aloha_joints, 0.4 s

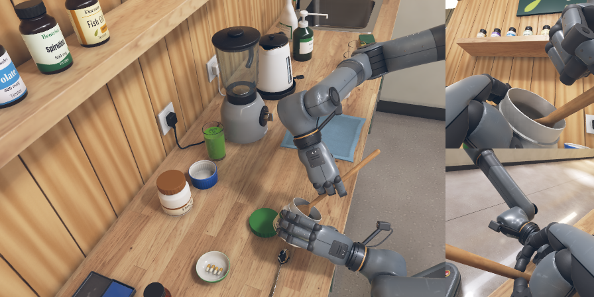R joints 36 53 -29 101 97 -85 -25, 511 -174 1052, -36 1 -93, 29 95 -10, 0, tips 17 34 107, 25 54 109, 6 45 63, -14 42 56. L joints 42 14 -57 49 -143 -36 -129, 626 -158 1005, 34 -90 -26, -69 -6 -72, 86, tips 17 11 122, 28 -92 126, 6 -93 126, -17 -91 121. Torso joints 783. Camera 905 314 1721, -19 -74 -65, -93 34 -11
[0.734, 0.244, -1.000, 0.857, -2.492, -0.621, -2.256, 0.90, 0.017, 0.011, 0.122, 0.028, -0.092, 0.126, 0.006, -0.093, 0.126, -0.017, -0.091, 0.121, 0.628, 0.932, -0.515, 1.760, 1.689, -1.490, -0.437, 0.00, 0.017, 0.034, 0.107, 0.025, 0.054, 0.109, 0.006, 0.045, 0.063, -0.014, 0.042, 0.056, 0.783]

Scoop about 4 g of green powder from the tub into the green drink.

[0.733, 0.244, -0.999, 0.859, -2.491, -0.620, -2.257, 0.75, 0.018, -0.032, 0.125, 0.026, -0.069, 0.125, 0.006, -0.066, 0.121, -0.016, -0.086, 0.121, 0.556, 0.959, -0.493, 1.846, 1.613, -1.383, -0.486, 0.00, 0.023, 0.049, 0.100, 0.024, 0.038, 0.097, 0.006, 0.045, 0.063, -0.013, 0.042, 0.056, 0.783]
